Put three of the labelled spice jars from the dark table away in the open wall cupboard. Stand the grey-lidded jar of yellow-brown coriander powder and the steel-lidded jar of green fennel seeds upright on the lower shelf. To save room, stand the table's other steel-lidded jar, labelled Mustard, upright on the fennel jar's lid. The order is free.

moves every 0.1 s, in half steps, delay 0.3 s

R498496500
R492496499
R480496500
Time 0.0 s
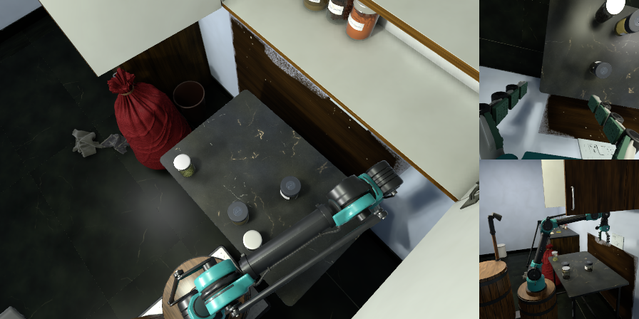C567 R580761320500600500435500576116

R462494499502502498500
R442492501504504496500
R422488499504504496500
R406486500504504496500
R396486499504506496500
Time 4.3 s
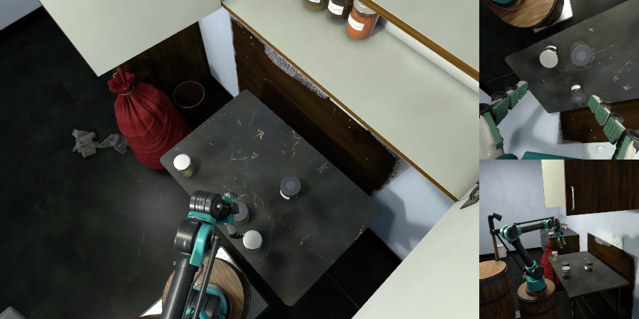C567 R482784313532595502493500600116

R504594482498536494500
R504590482498534494500
R505576484498530494500
R503560486498524496500
R501540492498516498500
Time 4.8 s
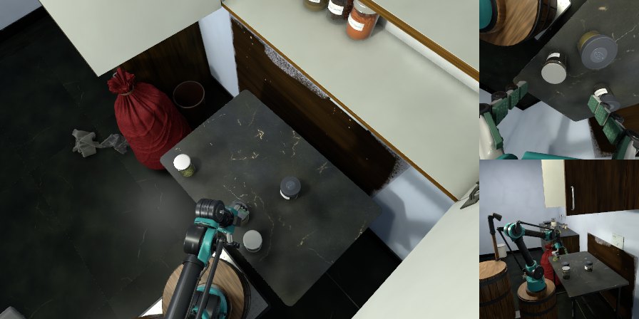C567 R484809308536593491524500597116

R502522496500508500500
R500508498500504500500
hold
hold
hold
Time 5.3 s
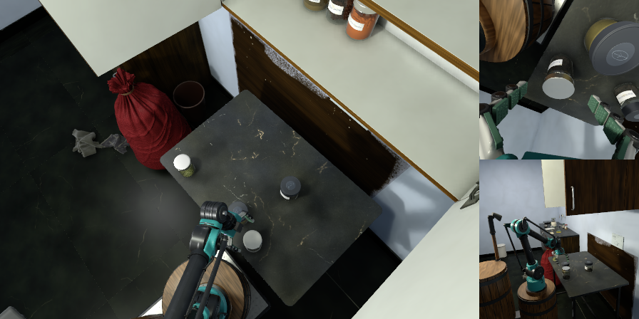C567 R485824305537591483543500590116

R502508498
R506522498500500498500
R512540495498500496500
R515554493498500496500
R517558491498500494500
R517552491498500494500
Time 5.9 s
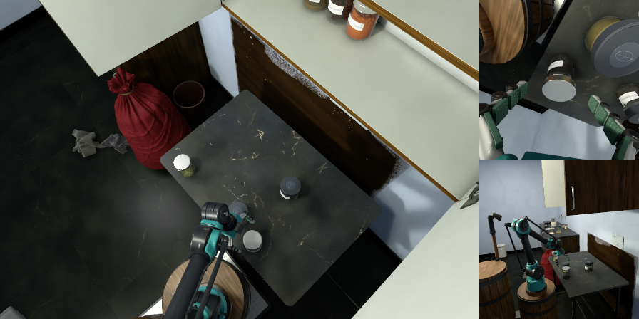C567 R486828305538591482544500590116

R515542493498500496500
R514532495498500498460
R508522495498500498460
R504512496500500498460
R502504498
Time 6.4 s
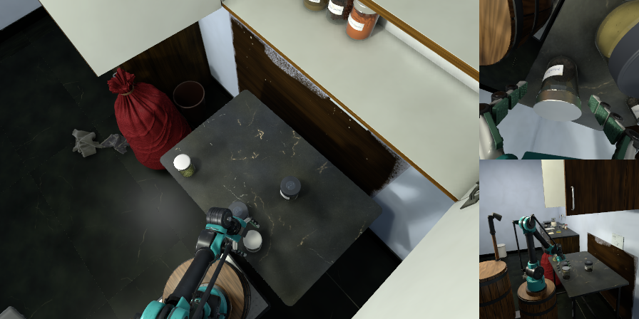C567 R490843302542589480543500590116

R502498500500500500460
R500498500500500500460
R498498500500500500460
R498498500500500500460
R500498498500500500490
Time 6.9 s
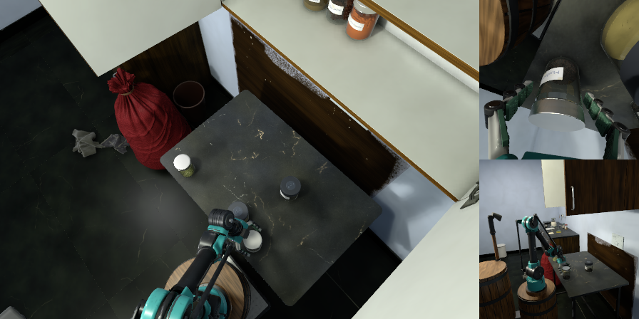C567 R492845302542588480543500590087

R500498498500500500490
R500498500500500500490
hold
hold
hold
